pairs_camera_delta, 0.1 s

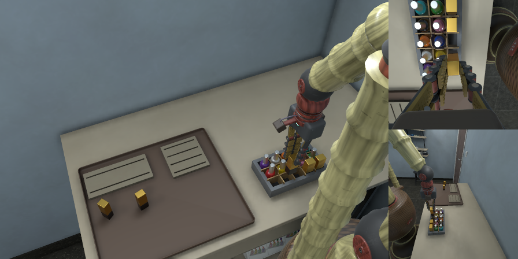R 291 75 1047, 2 65 76, 40 69 -61, 20. Base. Camera 1011, -3 -65 -76

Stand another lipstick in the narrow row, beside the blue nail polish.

position x=+27 y=-6 z=+14 rotation rx=+0.3 ry=+1.3 rz=+0.1 grip=-10
